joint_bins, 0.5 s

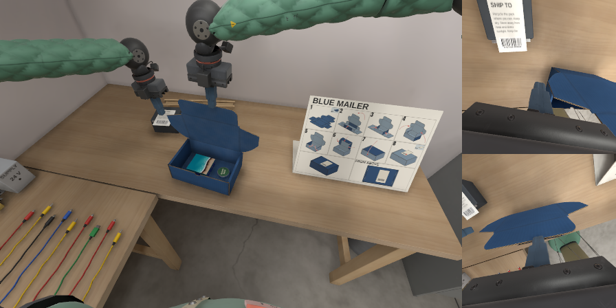R joints 110 22 -104 110 -76 78 -77, 652 80 309, 1 0 -100, -31 -95 0, 0. L joints 100 55 -108 105 102 -74 28, 757 292 196, -5 -16 -99, -30 -94 17, 0. Torso joints 761. Base. Head 2 48. Camera 139 6 658, 66 2 -75, 3 -100 0

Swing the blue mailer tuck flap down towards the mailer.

119 124 118 138 112 115 143 1 129 129 128 130 127 128 129 1 128 128 128 128 128 128
